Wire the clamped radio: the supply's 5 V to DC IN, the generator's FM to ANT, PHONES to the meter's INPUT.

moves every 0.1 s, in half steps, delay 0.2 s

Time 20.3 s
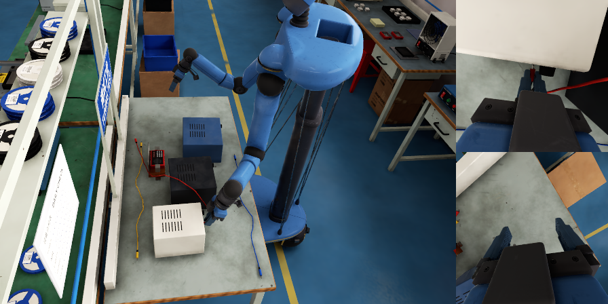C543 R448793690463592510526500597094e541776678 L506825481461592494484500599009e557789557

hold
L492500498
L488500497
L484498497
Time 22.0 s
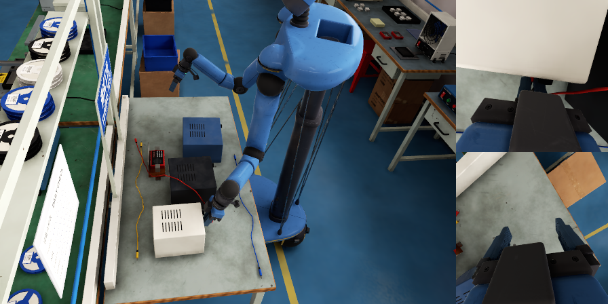C543 R448793690463592510526500597094e541776678 L504825481462592493484501599009e556789556

hold
L502498502502500500520
hold
L502498502500500500500
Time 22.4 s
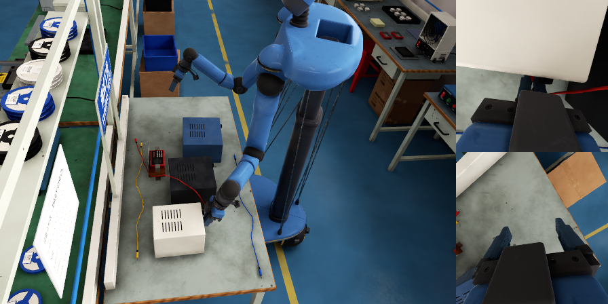C543 R448793690463592510526500597094e541776678 L504825481461592493484501599009e556789557

hold
L502498500
L500498500
L498498500
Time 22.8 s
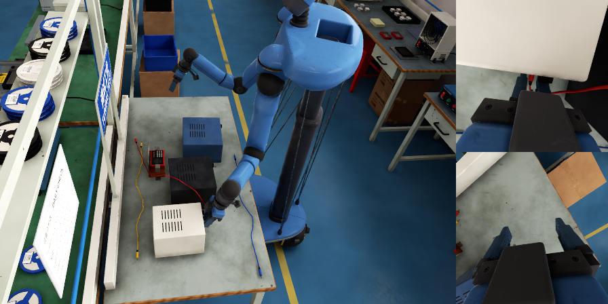C543 R448793690463592510526500597094e541776678 L504825481461592493484500599029e556789557

L500496500
L506488500
L512478503
L520468503
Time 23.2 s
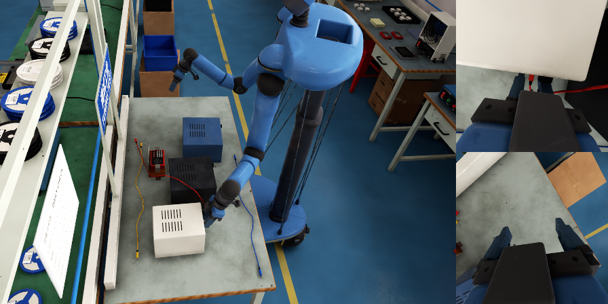C543 R448793690463592510526500597094e541776678 L504824481461592494484500599029e556789557

L524460503
L522462503
L516470503
L510484503
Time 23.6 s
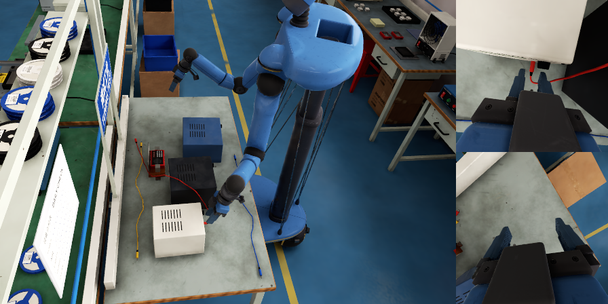C543 R448793690463592510526500597094e541776678 L509817481461592493484500599029e557789556

hold
L500500500
hold
L502496502
L509480511500500502500
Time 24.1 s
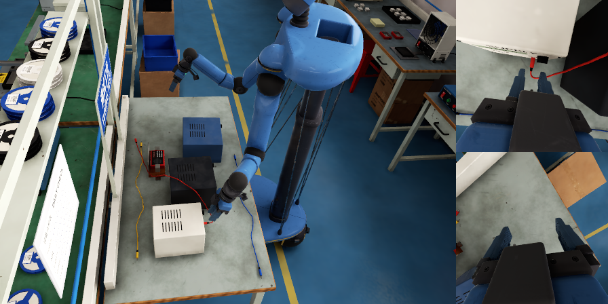C543 R448793690463592510526500597094e541776678 L510814482461592493484500599029e557789556

L511462523498500504500
L492440536496500506500
L465426544496498508500
L439428551497496510500
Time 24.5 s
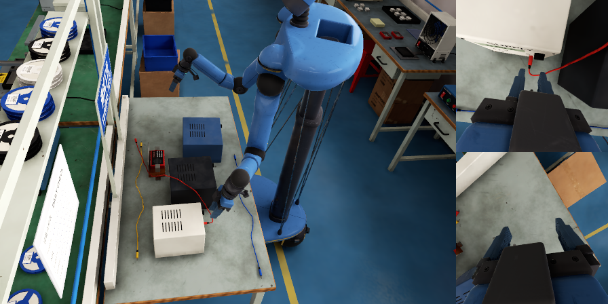C543 R448793690463592510526500597094e541776678 L512810484460591493484501599029e558789557

L421436554499496512500
L409448557499498512500
L404460561499498510500
L404472565499498510500
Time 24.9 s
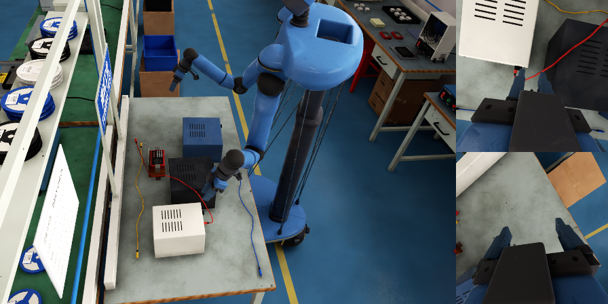C543 R448793690463592510526500597094e541776678 L500794495453588489481502598029e556790559

L402480566501500512500
L406484563499500512500
L412488559499498510500
L423492552500498508500
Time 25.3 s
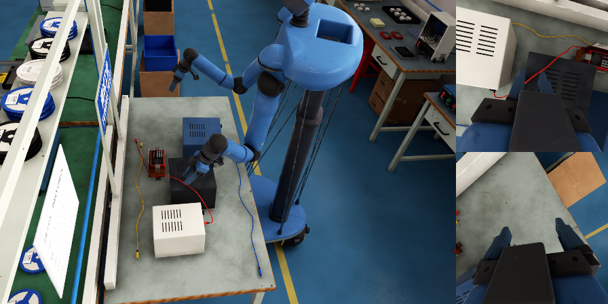C543 R448793690463592510526500597094e541776678 L478787509447584488480501598029e552789560

L437496542500500508500
L454496531
L471496520500500504500
L485498511
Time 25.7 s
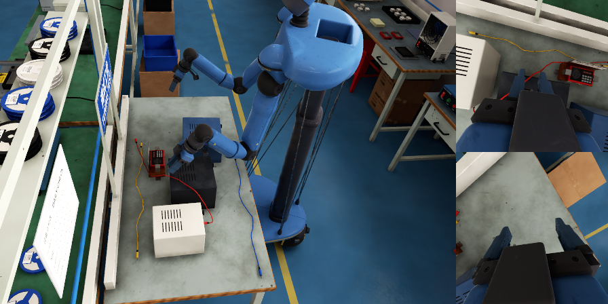C543 R448793690463592510526500597094e541776678 L461785521442581487479501598029e547789561

hold
hold
hold
B500500502
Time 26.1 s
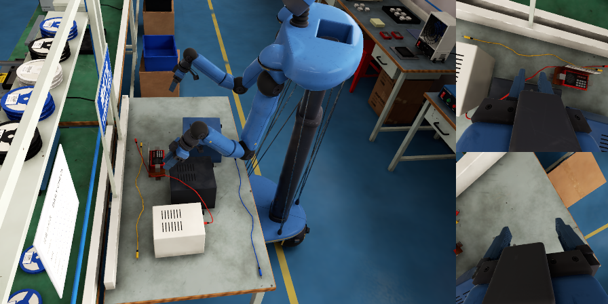C543 R448793690463592510526500597094e541776678 L457785524441580487479501598029e546789562

B500498509
B500496519
B500493530
B500491539
B500489547
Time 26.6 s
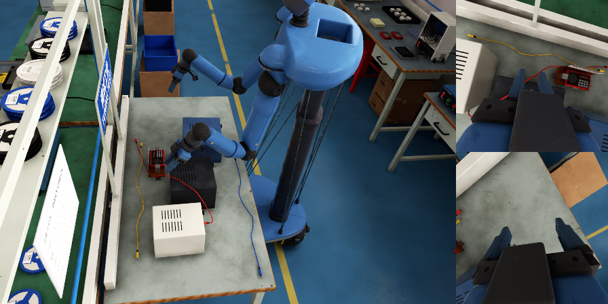C543 R446793686462592509523500597094e539776677 L460785521441580485476501597029e548789561

B500488554
L500500500 B500487561
B501485567
B501484571
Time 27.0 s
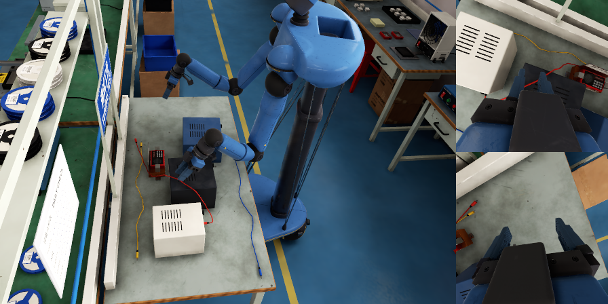C543 R439793669461592504509500600094e532776673 L476785507444580477462501593029e557789559

B501483575
B501483577
B501483578
B500484577
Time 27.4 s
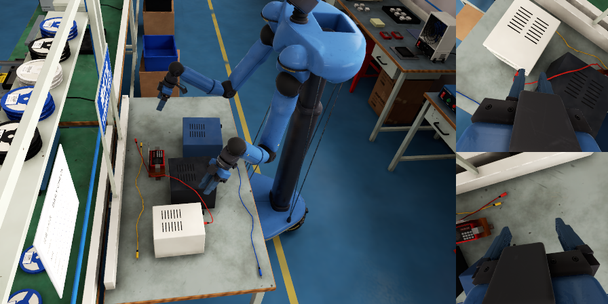C543 R432793640461592495487500599094e523776665 L504785490451580465443501582029e572789559

B500484575
B501484572
B501485567
B500486562
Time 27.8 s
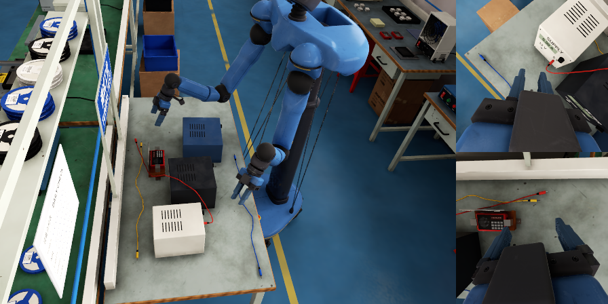C543 R433793608464592486464500593094e515776653 L539785480460580454425501566029e588789563

B500488555
B500489548
B500491540
B500494531
